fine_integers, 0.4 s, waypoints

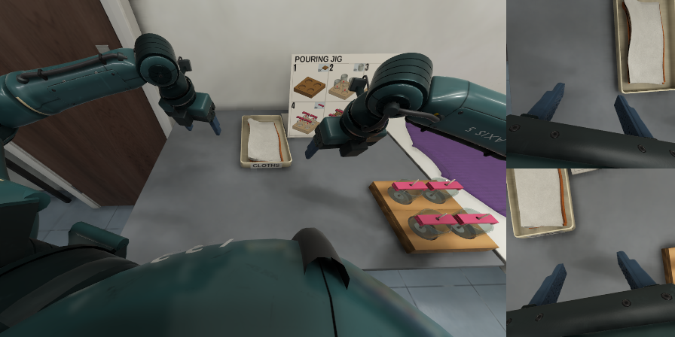R 452 -61 162, 36 15 -92, 38 -92 0, 80. L 452 281 163, 39 2 -92, 5 -100 0, 79. Base. Head 17 49. Camera 104 23 451, 63 19 -75, 29 -96 0
45215,-6138,16207,-29494,-5909,-5938,7971,45213,28052,16320,-30695,-730,-6247,7872,0,0,0,2986,8494

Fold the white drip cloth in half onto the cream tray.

done
